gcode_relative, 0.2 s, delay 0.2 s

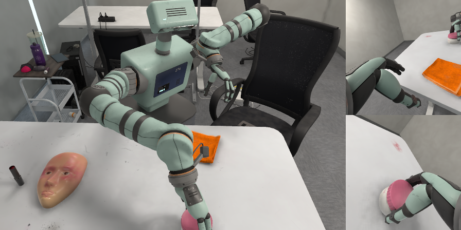R 680 -423 37, 0 0 -100, 94 -34 0, 73, tips 13 -4 104, 18 83 105, 3 79 105. L 424 -52 105, 15 -48 -86, -99 -14 -9, 70, tips 13 2 104, 18 -81 105, 4 -81 105. Camera 881 -682 603, -59 54 -61, 68 73 0

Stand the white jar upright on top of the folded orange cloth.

T1 G91 G1 X0.0 Y0.0 Z0.0 A0.0 B0.0 C0.0 S49.9
T1 M100 (thumb) 1.1 23.7 -1.3
T1 M100 (index) -1.1 -15.6 -0.1
T1 M100 (middle) 0.0 -8.3 -1.0
T2 G91 G1 X0.0 Y0.0 Z0.0 A0.0 B0.0 C0.0 S69.7
